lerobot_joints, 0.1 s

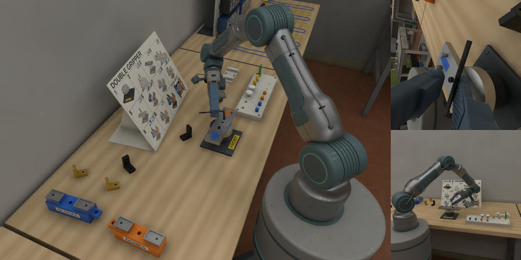R joints 27 50 84 22 102 113, 464 -117 969, -54 67 -51, 24 -45 -86, 16. Torso joints 174. Base. Camera 10 661 1695, 42 -61 -67, -81 -59 3
{"j1.pos": 26.6, "j2.pos": 50.0, "j3.pos": 84.5, "j4.pos": 21.6, "j5.pos": 101.7, "j6.pos": 112.9, "grip.pos": 18, "t1.pos": 174.1, "forward.pos": 0.0, "left.pos": 0.0, "turn_left.pos": 0.0}

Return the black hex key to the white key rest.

{"j1.pos": 26.7, "j2.pos": 50.1, "j3.pos": 84.4, "j4.pos": 21.5, "j5.pos": 101.8, "j6.pos": 112.9, "grip.pos": 0, "t1.pos": 174.1, "forward.pos": -0.1, "left.pos": -0.1, "turn_left.pos": 0.0}
